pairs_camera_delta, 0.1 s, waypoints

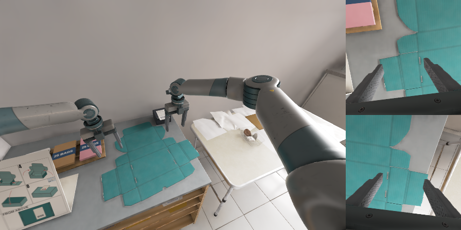R 14 70 819, -6 80 60, 89 -23 40, 96. L -316 175 686, 6 76 65, 89 -34 32, 95. Base. Camera 719, 0 -78 -62

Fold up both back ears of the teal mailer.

R: position x=-26 y=+49 z=+46 rotation rx=+0.3 ry=-0.1 rz=-0.5 grip=-16 | L: position x=+11 y=+37 z=+61 rotation rx=+0.1 ry=+0.0 rz=+0.1 grip=-15 | base forward=+0 left=+0 turn_left=+0.0
